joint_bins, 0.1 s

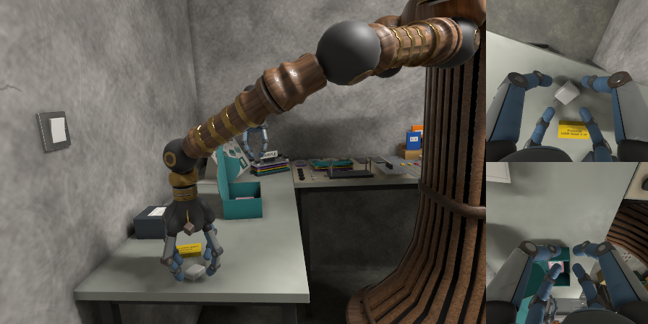R joints 54 98 -108 106 106 -61 -94, 656 -232 974, -3 26 -97, -75 64 19, 39, tips 0 -29 179, 29 0 179, 0 29 179, -30 0 179. L joints 49 88 -118 71 98 -63 -96, 771 461 830, 0 0 -100, 44 90 0, 83, tips 0 51 179, 52 0 179, 0 -51 179, -52 0 179. Torso joints 353. Base. Camera 531 1135 1236, 13 -97 -21, -99 -12 -8

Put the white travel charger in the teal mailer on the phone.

128 128 128 128 128 128 128 52 128 128 128 128 128 128 128 128 128 128 128 128 128 127 128 127 127 128 128 97 128 127 128 127 128 128 128 129 128 129 128 128 128 128 128 128
